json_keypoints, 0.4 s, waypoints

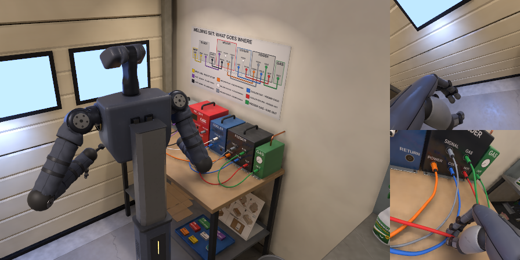R 199 -473 866, 10 -7 -99, -55 -84 0, 3, tips 16 36 126, 26 52 126, 8 55 127, -10 42 56, -22 42 51. L 290 200 986, 16 -11 -98, -87 -49 -9, 23, tips 15 -28 124, 23 -66 125, 6 -66 125, -10 -40 66, -21 -39 59. Base. Camera -1168 475 1938, 75 -50 -44, -54 -84 3
{"right": {"points": [187.3, -465.6, 984.9, 205.6, -463.9, 865.7, 192.9, -483.0, 865.7], "thumb": [16.1, 35.7, 126.0], "index": [25.8, 52.3, 126.2], "middle": [7.8, 55.0, 127.4], "ring": [-9.8, 42.2, 56.2], "little": [-21.9, 41.9, 51.2]}, "left": {"points": [271.1, 213.0, 1104.2, 271.5, 189.6, 984.6, 309.0, 210.9, 988.4], "thumb": [14.8, -27.9, 124.0], "index": [23.4, -66.2, 125.1], "middle": [6.0, -66.0, 124.8], "ring": [-10.2, -40.4, 65.8], "little": [-21.2, -39.1, 59.5]}, "base": [0.0, 0.0, 0.000]}

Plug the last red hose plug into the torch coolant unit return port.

{"right": {"points": [131.3, -455.7, 1039.1, 148.5, -455.9, 920.0, 137.0, -472.2, 920.0], "thumb": [17.4, 60.2, 117.3], "index": [21.5, 40.8, 121.6], "middle": [5.6, 42.3, 120.6], "ring": [-9.9, 42.2, 56.2], "little": [-21.6, 41.8, 51.1]}, "left": {"points": [271.0, 212.8, 1104.5, 271.3, 189.3, 984.8, 309.2, 210.8, 988.6], "thumb": [15.0, -28.0, 124.1], "index": [23.4, -66.3, 125.1], "middle": [6.0, -66.1, 124.8], "ring": [-10.2, -40.3, 65.6], "little": [-21.5, -39.2, 58.9]}, "base": [0.1, 0.0, 0.000]}
